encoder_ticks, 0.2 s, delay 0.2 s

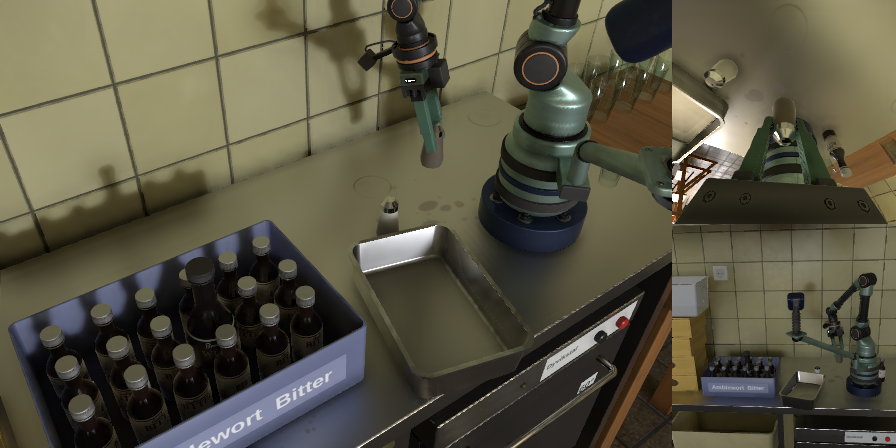R joints 4 -11 146 62 -170, 178 -12 135, -29 2 -96, -23 -97 5, 32. Camera 170 902 705, 14 -75 -64, -98 -19 0
2094,1921,3706,2755,113,32

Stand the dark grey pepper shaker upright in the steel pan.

1903,1923,3685,2774,96,22
